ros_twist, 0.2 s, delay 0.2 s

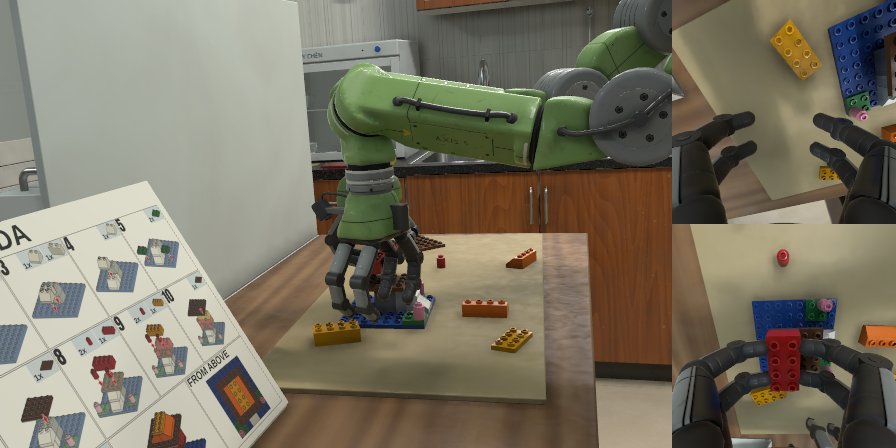R 555 15 81, 0 -1 -100, -100 -8 0, 26, tips 18 -21 129, 18 21 129, -18 21 129, -18 -21 129. L 501 175 74, 0 0 -100, -31 -95 0, 60, tips 18 37 139, 18 -38 139, -18 -38 139, -18 38 139. Base. Camera 234 1015 366, 35 -92 -20, -94 -34 -8

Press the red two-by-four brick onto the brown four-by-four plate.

right_twist: {linear: {x: 0.000, y: 0.002, z: 0.002}, angular: {x: 0.01, y: 0.00, z: 0.04}}
right_gripper: {position: 0.011}
right_thumb: {thumb_x: 0.000, thumb_y: 0.000, thumb_z: 0.000}
right_index: {index_x: 0.000, index_y: 0.000, index_z: 0.000}
right_middle: {middle_x: 0.000, middle_y: 0.000, middle_z: 0.000}
right_ring: {ring_x: 0.000, ring_y: 0.000, ring_z: 0.000}
left_twist: {linear: {x: 0.000, y: 0.000, z: 0.000}, angular: {x: 0.00, y: 0.00, z: 0.00}}
left_gripper: {position: 0.060}
left_thumb: {thumb_x: 0.000, thumb_y: 0.000, thumb_z: 0.000}
left_index: {index_x: 0.000, index_y: 0.000, index_z: 0.000}
left_middle: {middle_x: 0.000, middle_y: 0.000, middle_z: 0.000}
left_ring: {ring_x: 0.000, ring_y: 0.000, ring_z: 0.000}
cmd_vel: {linear: {x: 0.000, y: 0.000}, angular: {z: 0.00}}
